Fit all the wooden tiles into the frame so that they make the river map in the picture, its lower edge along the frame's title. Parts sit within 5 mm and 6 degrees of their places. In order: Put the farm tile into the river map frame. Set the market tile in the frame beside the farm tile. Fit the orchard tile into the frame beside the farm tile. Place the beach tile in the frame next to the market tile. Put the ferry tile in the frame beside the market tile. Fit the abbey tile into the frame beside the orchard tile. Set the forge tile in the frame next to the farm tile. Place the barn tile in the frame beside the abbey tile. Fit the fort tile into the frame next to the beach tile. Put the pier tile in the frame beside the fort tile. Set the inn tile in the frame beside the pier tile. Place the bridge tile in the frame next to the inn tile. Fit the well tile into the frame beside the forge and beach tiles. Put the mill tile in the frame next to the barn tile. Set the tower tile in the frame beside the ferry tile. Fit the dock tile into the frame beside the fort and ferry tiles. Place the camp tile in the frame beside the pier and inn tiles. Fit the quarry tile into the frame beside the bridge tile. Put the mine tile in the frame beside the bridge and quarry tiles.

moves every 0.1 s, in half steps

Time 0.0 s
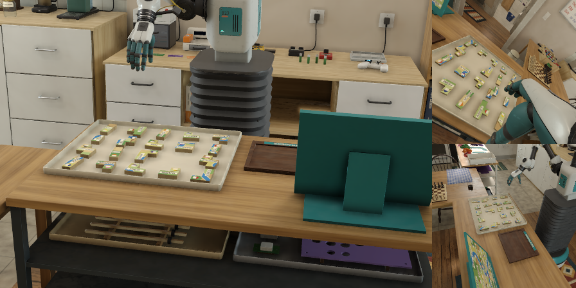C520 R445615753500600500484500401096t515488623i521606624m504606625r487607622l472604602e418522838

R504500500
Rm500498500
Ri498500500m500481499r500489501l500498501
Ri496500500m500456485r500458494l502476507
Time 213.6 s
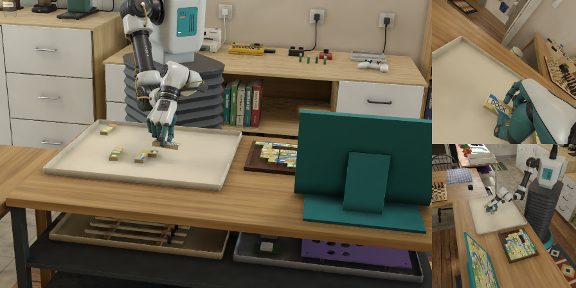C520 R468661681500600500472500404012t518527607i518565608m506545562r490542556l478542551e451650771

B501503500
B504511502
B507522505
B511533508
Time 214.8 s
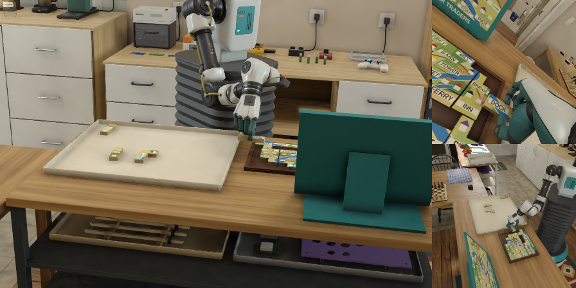C520 R538660699499600500480499402012t518527607i518565608m506545562r490542556l478542551e509649784

B517552513
B515544510
B512534507
B508523505
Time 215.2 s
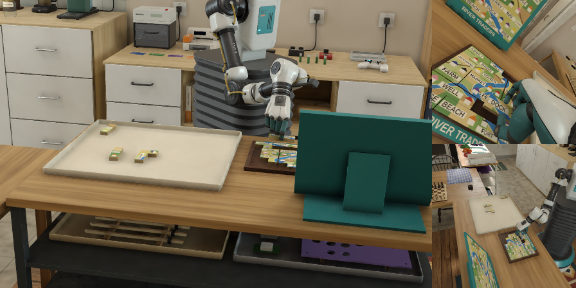C520 R560661703499600500483500401012t518527607i518565608m506545562r490542556l478542551e529649789

B504512502
hold
hold
hold
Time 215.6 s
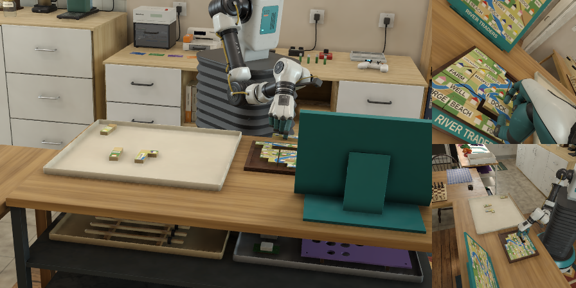C520 R562661704500600500483500401012t518527607i518565608m506545562r490542556l478542551e532650790

hold
hold
R503512499
R503522499499500497500
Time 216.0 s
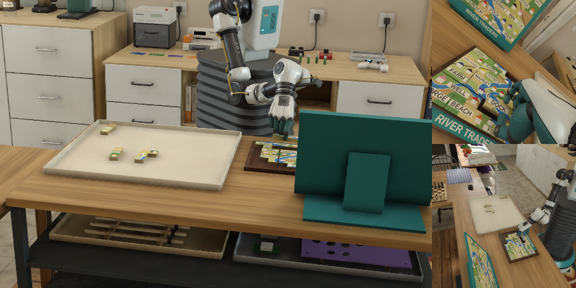C520 R562662704500600500483500401012t518527607i518565608m506545562r490542556l478542551e532650791

R503530499
R504528497499500497500
R504522497499500497500
R503512499
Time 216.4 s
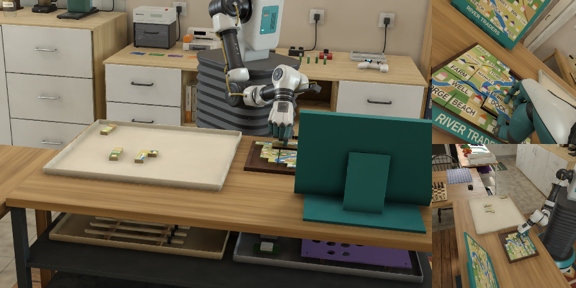C520 R562667704502600500483500401012t518527607i518565608m506545562r490542556l478542551e530651792

R502506501
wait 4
R504504497
R504508497
R503512499
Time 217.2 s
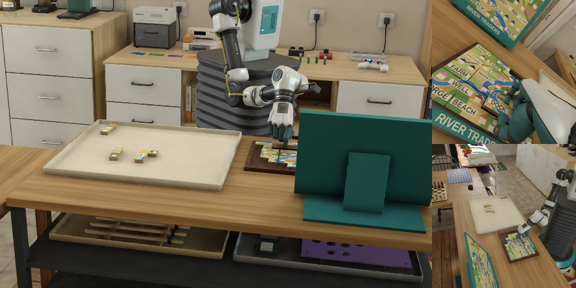C520 R562667704502600500483500401012t518527607i518565608m506545562r490542556l478542551e530651792

R502514501
R503512499
R503508499
hold
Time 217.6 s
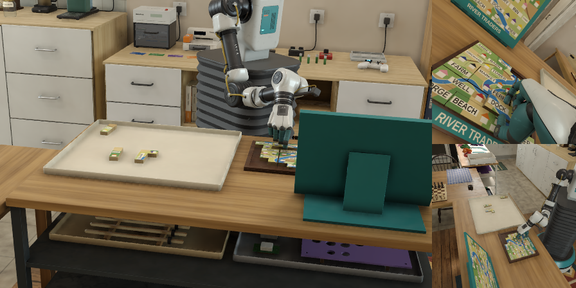C520 R562669704502600500483500401012t518527607i518565608m506545562r490542556l478542551e529651793

hold
hold
R503504499
R502506501
R502506501502500501500
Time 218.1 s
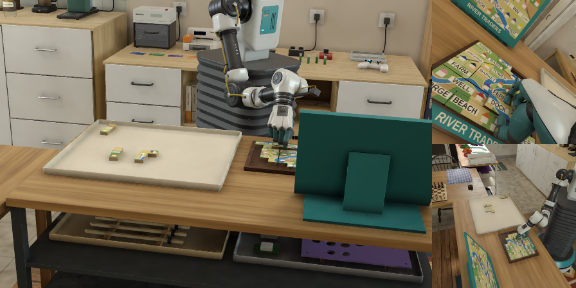C520 R562670704502600500483500401012t518527607i518565608m506545562r490542556l478542551e529652793

hold
R503504499
Rt500507497i501491496r500501500
R503504499t500502499i500497499
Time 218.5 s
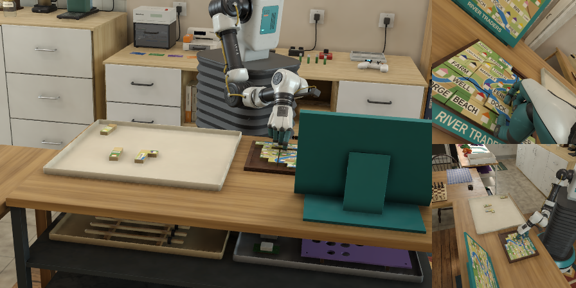C520 R562670704502600500483501401012t518527607i518565608m506545562r490542556l478542551e529651793

Rt500499500i500501500r500499500
Rt500496501i500503500r500499500
Rt499494500i500505500
Rt499497500i499506500m500499504r500499502l500499501
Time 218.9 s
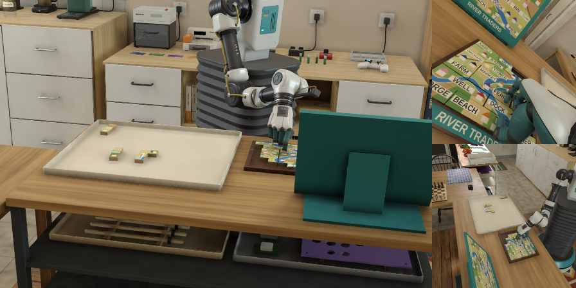C520 R562670704502600500483501401019t517522608i518568609m506545562r490542556l478542551e529651793

Rt500499499i499503499m500498507r500499506l500498505
Rt500501499m500498507r500499505l500499504
Rm500500506l501498504
Rm500501505r500500502l501499504
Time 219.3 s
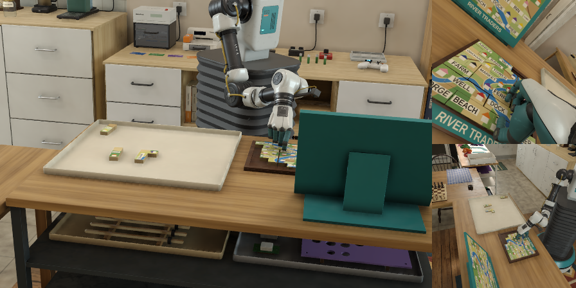C520 R562670704502600500483501401019t517523607i517570608m506543571r490540562l478539556e529651793

Rr500500502l501499504
Rr500500502
Rm500500501r500500502
Rr500500502
Rr500500502
hold
R503504499
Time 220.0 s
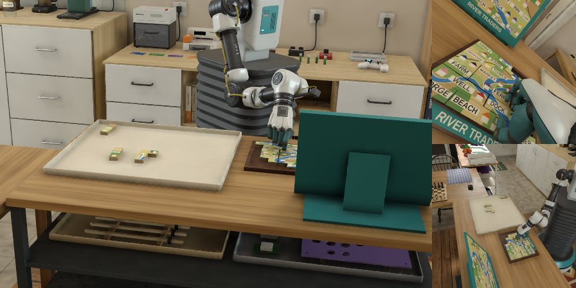C520 R562670704502600500483501401019t517523606i517570608m506543574r490540566l479539559e529651793

hold
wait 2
R503494499
R501484498500502500500
R498472495500508500500
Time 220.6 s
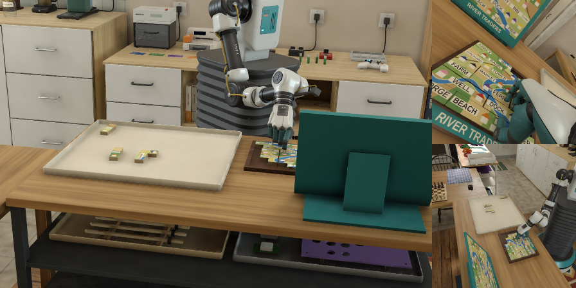C520 R562669704502600500483501401019t517523606i517570608m506543574r490540566l479539559e530651792

R493466487499516502500t499497500i499503500
R481468472499534502500
R469476459499552502500t500498500
R462490451501564503500
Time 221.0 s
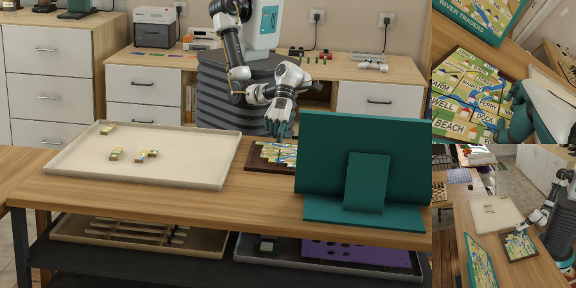C520 R558662699502600500462500408023t516520606i516573608m506543574r490540566l479539559e532647786

R460498448501570503500
R461500448501568503500
R466502453501560503500
R476502467499542502500
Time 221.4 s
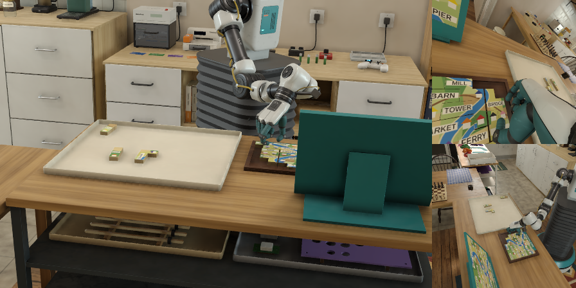C520 R550662689500600500424500435023t517520606i516573608m506543574r490540566l479539559e537637775

R487502482499524502500
hold
R504502497500502500500
R503504499
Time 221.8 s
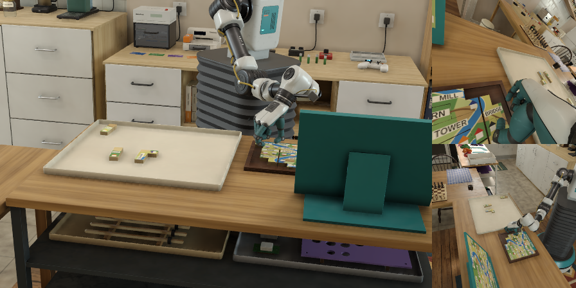C520 R548662687500600500418500443023t517520606i516573608m506543574r490540566l479539559e538635772

hold
hold
B500500498
B500500490
B500500479
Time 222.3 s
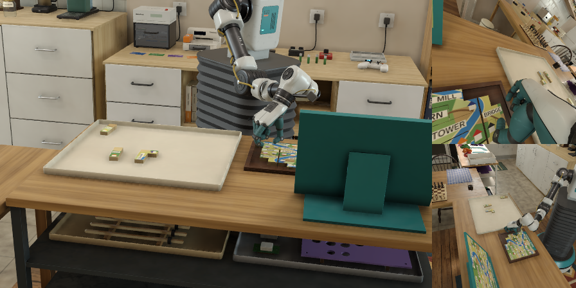C520 R546662686500600500417500444023t517520606i516573608m506543574r490540566l479539559e537635772

B500500468
B500500458
B500500449
R501500503 B499499440
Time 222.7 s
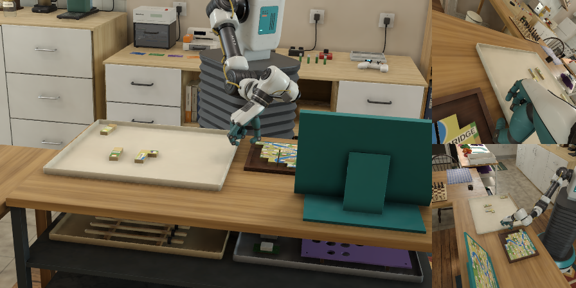C520 R525662687500600500411500454023t517520606i516573608m506543574r490540566l479539559e526635774

B499499433
B499499428
B500500424
B500500422
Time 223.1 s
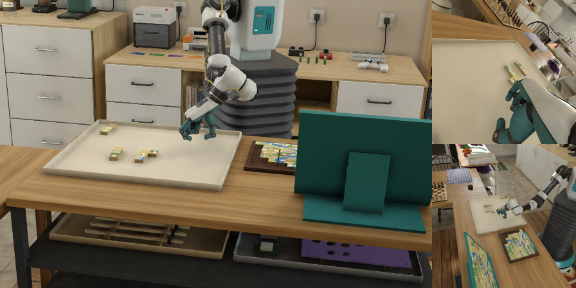C520 R487662695500600500403500475023t517520606i516573608m506543574r490540566l479539559e507635779

B500500421
B500499422
B500500425
B500500430
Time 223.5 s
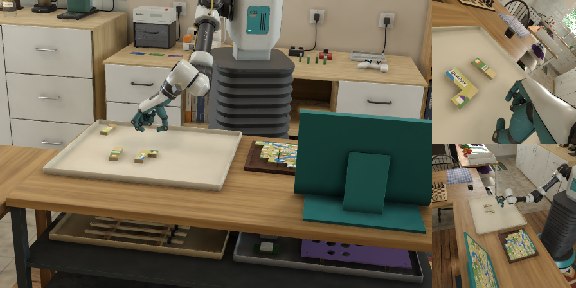C520 R449662713500600500400500498023t517520606i516573608m506543574r490540566l479539559e488635790

B500500436
B500501442
B500501450
B500500460
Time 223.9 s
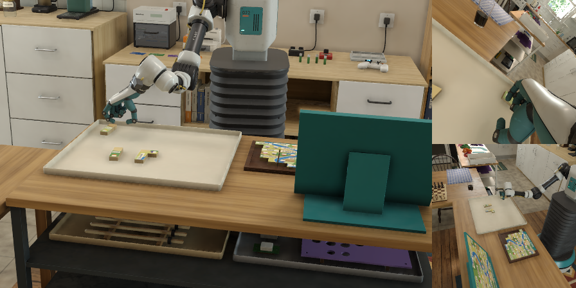C520 R425662731500600500401500516023t517520606i516573608m506543574r490540566l479539559e478636801

B500499470
B500499481
B500500492
hold
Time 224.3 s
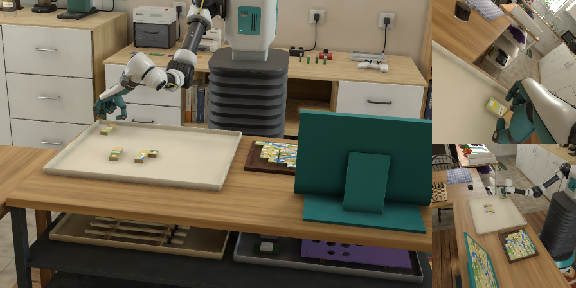C520 R416662739500600500402500522023t517520606i516573608m506543574r490540566l479539559e474636806

hold
hold
hold
R498506508
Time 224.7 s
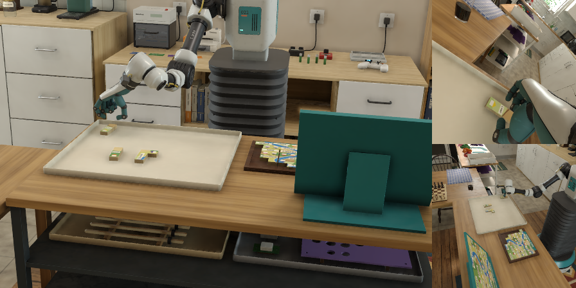C520 R417662739500600500402500522023t517520606i516573608m506543574r490540566l479539559e474636806

R495514513500502500500
R491520518
R488522519500502500500
R489524517500502500500
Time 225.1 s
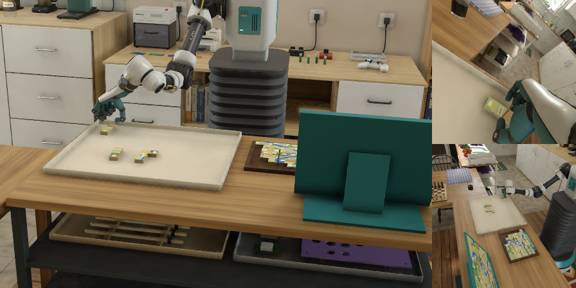C520 R415666742500600500403500523023t517520606i516573608m506543574r490540566l479539559e473638808

R493524514
R497526510
R501526507
R503520504
